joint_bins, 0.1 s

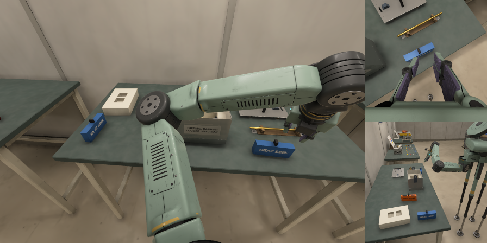R joints -40 99 60 122 94 97 -68, 675 -169 193, 49 -17 -86, -26 -97 4, 36. Torso joints 618. Base. Camera 235 31 517, 71 28 -65, 36 -93 0

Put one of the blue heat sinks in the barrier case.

130 135 137 122 127 125 117 76 128 128 128 128
